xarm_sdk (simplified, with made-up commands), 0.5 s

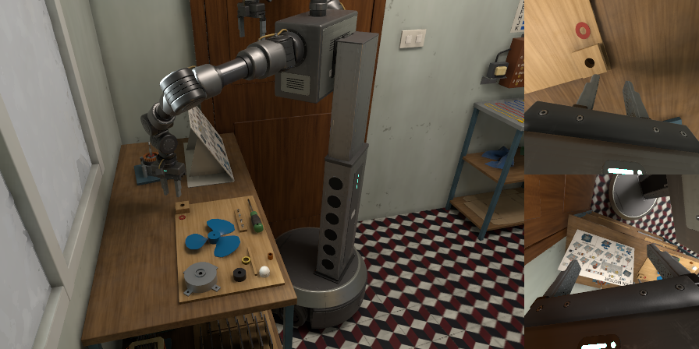R 311 45 534, -1 0 -100, -97 24 1, 110. L 340 569 71, 0 0 -100, 97 25 0, 40. Base. Camera -556 1379 842, 45 -73 -52, -85 -52 -2
right.set_servo_cartesian([311.2, 45.1, 533.5, 179.5, -0.4, -103.9])
right.set_gripper_position(850)
left.set_servo_cartesian([340.0, 568.9, 70.5, -179.8, -0.1, 104.4])
left.set_gripper_position(310)
base.move(0.0, 0.0, 0.0)

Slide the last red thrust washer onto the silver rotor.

right.set_servo_cartesian([310.7, 44.9, 533.7, 179.5, -0.4, -103.9])
left.set_servo_cartesian([267.2, 610.2, 48.8, -180.1, 0.1, 119.4])
